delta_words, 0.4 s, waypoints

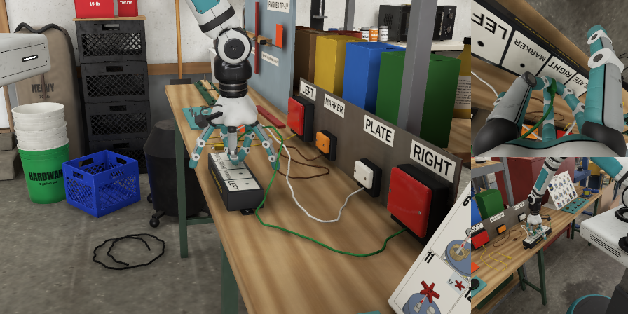R -1 354 988, 2 99 11, 10 -11 99, 7, tips 0 -6 143, 90 -29 145, 7 14 147, -9 9 143, -90 -29 145. Base. Camera 413, 0 34 94, 100 0 0

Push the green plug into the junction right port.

R right 1 down 1 tipaway 0 close 7t500498497i514496491m499493494r503500498l486495491 B500501500
